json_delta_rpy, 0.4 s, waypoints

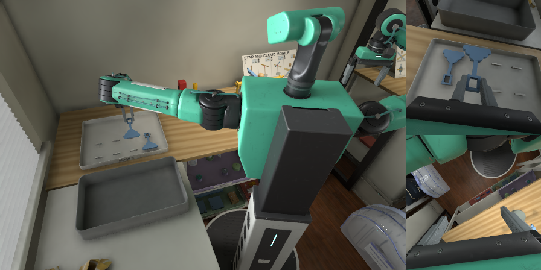R 260 -296 468, 0 -1 -100, 0 100 -1, 110. L 355 694 124, -65 -27 -72, -39 92 1, 27. Base. Camera -594 240 890, 75 5 -66, 9 -100 2

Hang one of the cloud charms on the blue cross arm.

{"right": {"position": {"x": 0.2, "y": 0.0, "z": 0.0}}, "left": {"position": {"x": 79.6, "y": -101.6, "z": 57.8}, "rotation": {"roll": 5.8, "pitch": -13.8, "yaw": -0.3}, "grip": 0.00}, "base": {"forward": 0.1, "left": 0.2, "turn_left": 0.0}}
